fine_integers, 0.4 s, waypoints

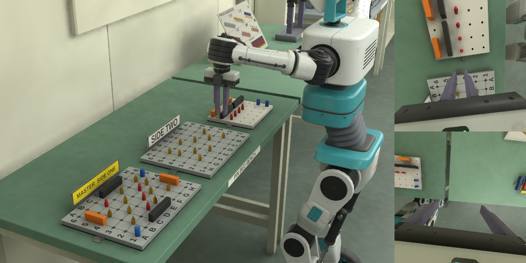R 360 -423 278, 0 0 -100, 0 -100 0, 128. L 437 147 62, 0 0 -100, -100 -5 0, 21. Base. Camera -422 1834 856, 45 -79 -42, -87 -50 -1
35968,-42280,27845,31410,-28,4,12800,43715,14747,6242,-22800,21605,21,2145,0,0,0

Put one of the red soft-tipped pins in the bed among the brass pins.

35970,-42278,27864,31418,-26,11,12800,42685,8134,5376,-22831,21640,-44,2145,-18,-1,0
